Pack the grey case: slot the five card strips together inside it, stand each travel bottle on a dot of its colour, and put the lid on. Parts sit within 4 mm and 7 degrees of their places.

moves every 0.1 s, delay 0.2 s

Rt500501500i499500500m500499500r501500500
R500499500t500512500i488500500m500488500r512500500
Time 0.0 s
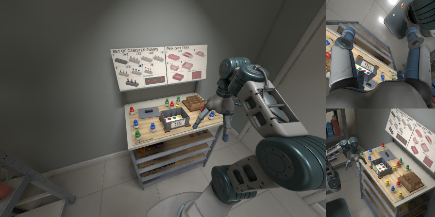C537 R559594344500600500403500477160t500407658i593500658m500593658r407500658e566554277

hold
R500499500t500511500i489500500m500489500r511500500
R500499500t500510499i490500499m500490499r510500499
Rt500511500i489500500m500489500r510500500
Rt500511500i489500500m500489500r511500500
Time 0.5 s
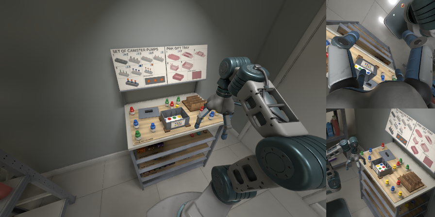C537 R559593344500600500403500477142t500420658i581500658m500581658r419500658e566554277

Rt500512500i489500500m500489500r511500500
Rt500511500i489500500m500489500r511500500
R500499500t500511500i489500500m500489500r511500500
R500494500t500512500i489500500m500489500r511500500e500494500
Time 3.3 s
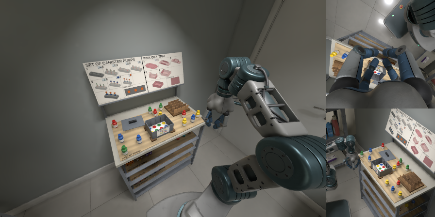C537 R559593344500600500403500477022t500479657i521500657m500521657r479500657e567554276

B500500423
B500500425
B500500430
B500500436
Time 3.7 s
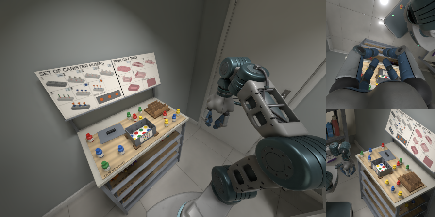C537 R559593344500600500403500477022t500479657i521500657m500521657r479500657e567554276

B500500443
B500500451
B500500462
B500500473
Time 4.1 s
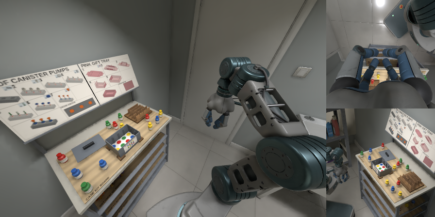C537 R559593344500600500403500477022t500479657i521500657m500521657r479500657e566554276

R499500500 B500500485
B502500494
R499500500 B512500497
B527500492
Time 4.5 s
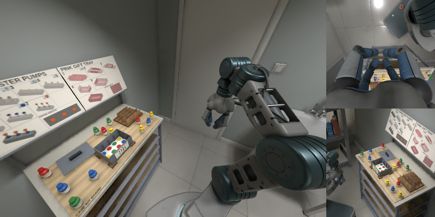C537 R559593344500600500403500477022t500479657i521500657m500521657r479500657e566554277

B541500487
B550499483
B554499481
B553499482
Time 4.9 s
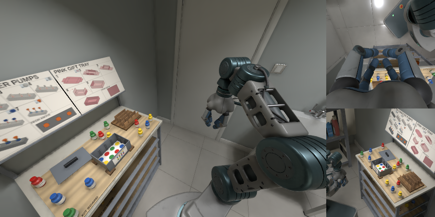C537 R559593344500600500403500477022t500479657i521500657m500521657r479500657e565554280

B547499486
B536500489
B521500494
B508500499
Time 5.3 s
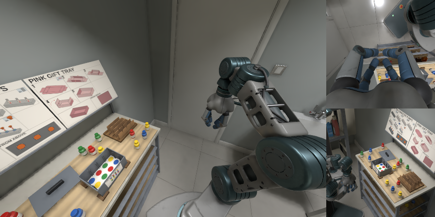C537 R559593344500600500403500477022t500479657i521500657m500521657r479500657e566554278

B502500507
R500499499 B502500518
B505500530
B508500539
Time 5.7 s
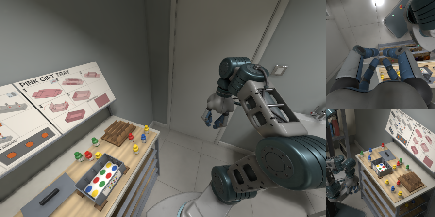C537 R559593344500600500403500477022t500479657i521500657m500521657r479500657e565554278

R499500501 B510500548
B512500556
R499500500 B513501563
B514501568
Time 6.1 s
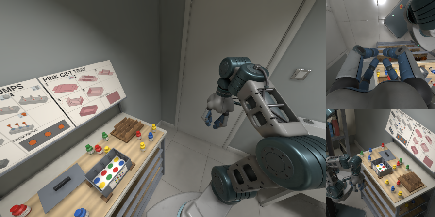C537 R558593344500600500403500477022t500479657i521500657m500521657r479500657e565554279

B515501572
B516501576
B517501579
R499500500 B517501580
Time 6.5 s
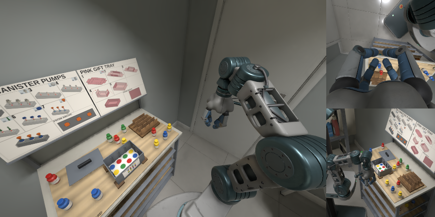C537 R558593344500600500403500477022t500479657i521500657m500521657r479500657e565554279

B516501579
B516501577
B515501574
B514501569
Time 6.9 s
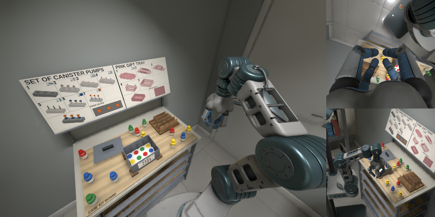C537 R558593344500600500403500477022t500479657i521500657m500521657r479500657e565554279

B513501563
B512501555
R501500500 B510501546
B508501537
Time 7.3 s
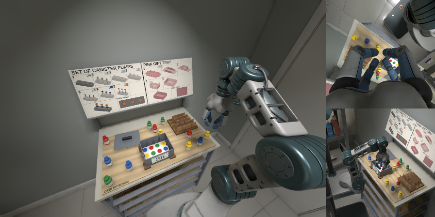C537 R558593344500600500403500477022t500479657i521500657m500521657r479500657e565554278

B506500528
B504500518
B502500508
R501500499
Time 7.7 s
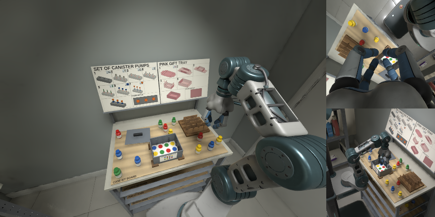C537 R558593344500600500403500477022t500479657i521500657m500521657r479500657e566554277

hold
hold
hold
hold
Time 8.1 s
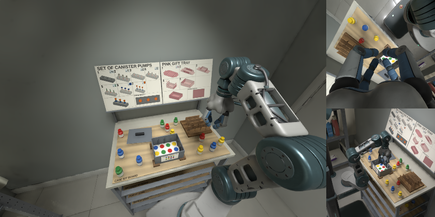C537 R559593344500600500403500477022t500479657i521500657m500521657r479500657e566554277

R500501503500503500500
R500504508500508500500
R500508515500514500500
R501512521500519500500
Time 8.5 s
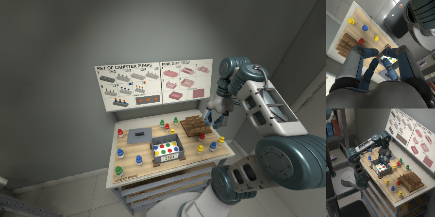C537 R559594345500600500402500482022t500479657i521500657m500521657r479500657e565554278

R501516526500525500500
R502519531500531500500
R503523535500536500500
R505527537501540500500
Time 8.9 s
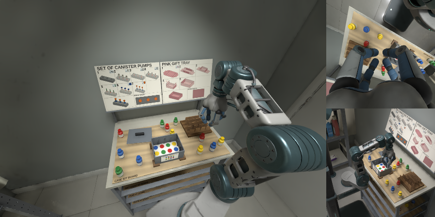C537 R559600356500600499402500518022t500479657i521500657m500521657r479500657e563553287

R506531538501543499500e497500531
R508534538501545499500
R510537538501546500500
R510538535501546500500
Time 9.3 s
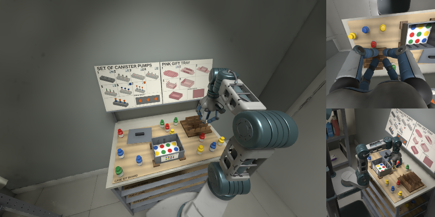C537 R562613372500600499430501572022t500479657i521500657m500521657r479500657e561553300

R510539532501545500500
R511538529501544500500
R511537525501541500500
R510534521501537500500
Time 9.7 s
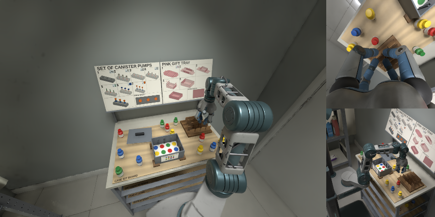C537 R566629386500600499489501599022t500479657i521500657m500521657r479500657e560555315

R509530517501533499500
R508526514501528499500
R506521510501522500500
R504515506501515500500
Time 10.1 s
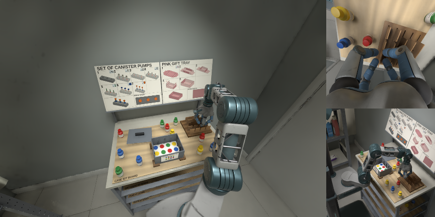C537 R570643393500600499537501593022t500479657i521500657m500521657r479500657e560558325

R503508503501509500500
hold
hold
R500500500
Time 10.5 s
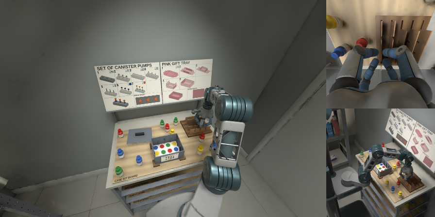C537 R571647395500600500551500586022t500479657i521500657m500521657r479500657e561559327

hold
hold
R500507501
R501514501
R501519501
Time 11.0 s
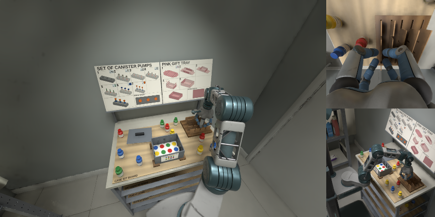C537 R571648395500600500551500586022t500479657i521500657m500521657r479500657e561560328

R501519500
R500516500
R500511500
hold
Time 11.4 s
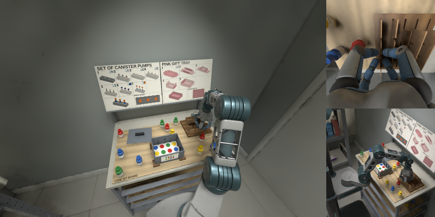C537 R571656396500600500551500586022t500479657i521500657m500521657r479500657e561561330

R500501500
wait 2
Rt500505500i495500500m500495500r505500500
hold
Rt500505500i495500500m500495500r505500500
Rt500505500i495500500m500495500r505500500
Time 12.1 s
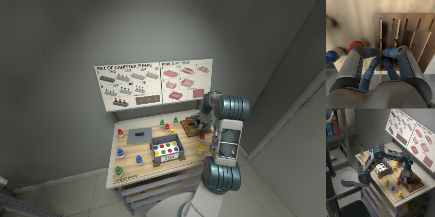C537 R571657396500600500551500586019t500481658i519500658m500519658r481500658e561561331

Rt500505500i495500500m500495500r505500500
Rt500505500i495500500m500495500r505500500
Rt500501499i498500499m500498499r502500499
Rt500506496i490500494m500490494r509500494
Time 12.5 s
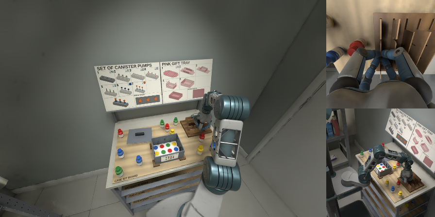C537 R571657396500600500551500586009t500487658i514500658m500514658r486500658e561561331

Rt500511493i482500489m500482489r517500489
Rt500515491i477500486m500477486r522500486
Rt500514492i479500487m500479487
Rr520500488
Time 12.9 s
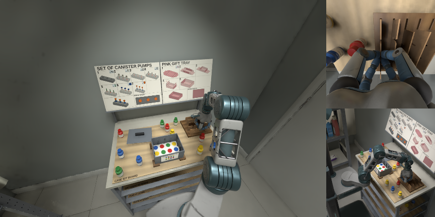C537 R571657396500600500551500586004t500488656i512500657m500512657r488500656e561561331

R500495500
R500486500
R500473500
R500461500
R496454498500500499500
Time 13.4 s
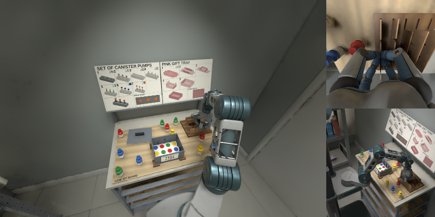C537 R571653396500600500551500586004t500489656i512500657m500512657r488500656e561560329

R491452496
R480459490499500499500
R467474483499500499500e488492480
R457488478
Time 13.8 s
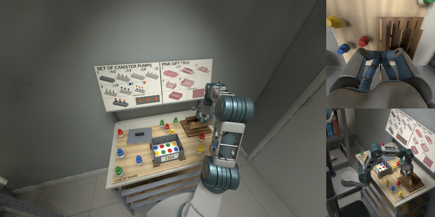C537 R569634394501600501551499586004t500489656i512500657m500512657r488500656e557557322

R454496476500501499500
R452499476
R452500476500500499500
R453500476
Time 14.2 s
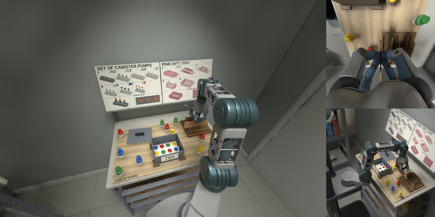C537 R551629385502600501552498586004t500489656i512500657m500512657r488500656e551554312

R453500476
R452500476499500500500
R452500475
R453502476
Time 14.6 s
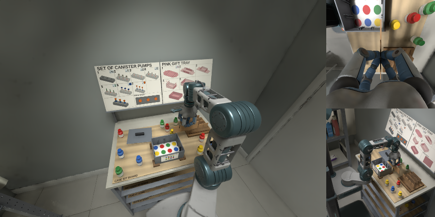C537 R531629375504600501552497586004t500489656i512500657m500512657r488500656e547553304

R456504477500500499500e494500497
R461506480
R468507483
R476506488
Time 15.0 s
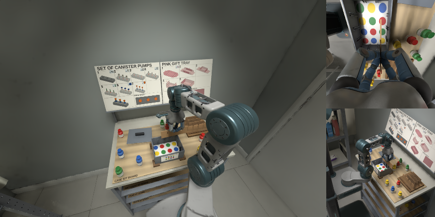C537 R512630365505600502551496586004t500489656i512500657m500512657r488500656e544553302

R485504492
R492502496
hold
hold
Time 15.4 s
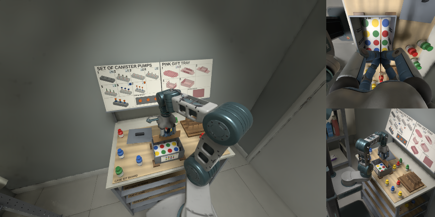C537 R503633360505600501552496586004t500489656i512500657m500512657r488500656e542553302

hold
hold
hold
hold
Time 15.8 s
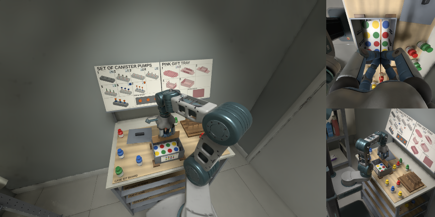C537 R503633360505600501552496586004t500489656i512500657m500512657r488500656e542553302

hold
R500503501500499500500
R500506501501499500500
R500507500
R500506500
R499506500
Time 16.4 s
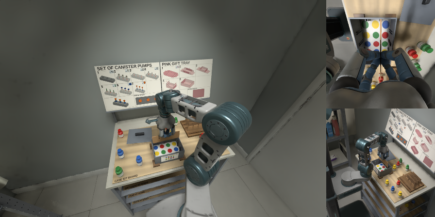C537 R503634360505600502551496586004t500489656i512500657m500512657r488500656e542553302

R498506500500500501500
R498506499
R500507499500500501500
R501511500500500502500
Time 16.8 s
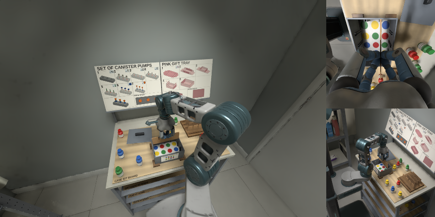C537 R502637360504600502551496586004t500489656i512500657m500512657r488500656e541553303

R502515501499500503500
R502520501499500503500
R502523501499500503500
R502525500
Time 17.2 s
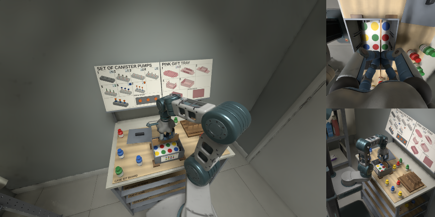C537 R502642360501600501551498586004t500489656i512500657m500512657r488500656e541553304

R501525500
R500521500
R500517500t500512493i479499487r520499488
R500511500
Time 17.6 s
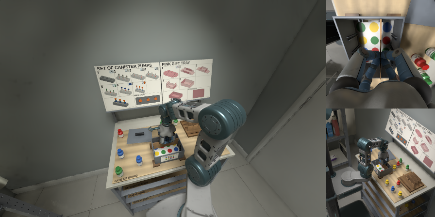C537 R503653360499600500551500586004t500489656i512500657m500512657r488500656e539553308

R500506500
R500503500i479499487r520499488
Ri479499487r520499488
Ri479499487r520499488
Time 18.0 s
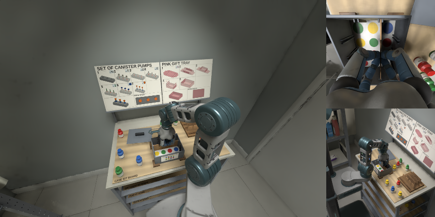C537 R503657360499600501551500586004t500489656i512500657m500512657r488500656e538553310

Ri479499487r520499488
Ri479499487r520499488
Rt500506497i489499494m500489494r510499495
Rt500501500i499500500m500500499r499500500
Rt500498500i502500500m500502500r498500500
Rt500496500i504500500m500504500r496500500
Rt500493500i507500500m500507500r493500500
Rt500492500i508500500m500508500r492500500
hold
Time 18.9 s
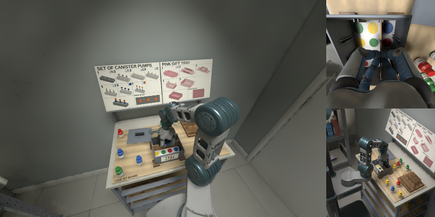C537 R503657360499600501551500586012t500484657i516500657m500516657r484500657e538553310

Rt500498501i503500501m500503501r497500501
R500493500
R500482500
R500470500
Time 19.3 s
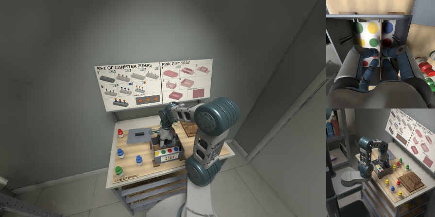C537 R503656360499600501551500586024t500479657i521500658m500522657r478500657e538553309

R500460500
R509463506
R526475517
R541488527
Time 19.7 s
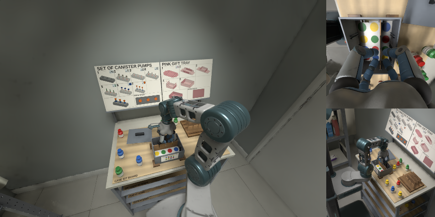C537 R504642361499600501551500586023t500479658i521500658m500522658r478500658e542553303

R547496531
R548500531
R548500532
R548500532e512504522
